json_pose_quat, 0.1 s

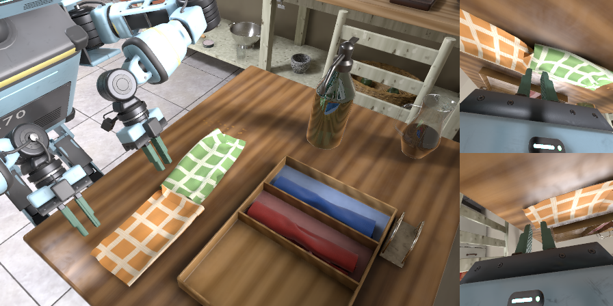R 481 -106 827, 65 -3 -76, 8 100 4, 18. L 489 110 845, 49 1 -87, -17 98 -9, 19. Base. Camera 962 -245 1446, -43 56 -71, 80 60 0
{"right": {"position": [0.481, -0.106, 0.827], "rotation": [0.345, 0.045, 0.938, 0.002], "gripper": 0.018}, "left": {"position": [0.489, 0.110, 0.845], "rotation": [0.252, -0.094, 0.963, -0.021], "gripper": 0.019}, "base": [0.000, 0.000, 0.000]}

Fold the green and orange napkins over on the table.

{"right": {"position": [0.487, -0.107, 0.829], "rotation": [0.297, 0.095, 0.950, 0.012], "gripper": 0.021}, "left": {"position": [0.491, 0.127, 0.847], "rotation": [0.215, -0.142, 0.966, -0.028]}}
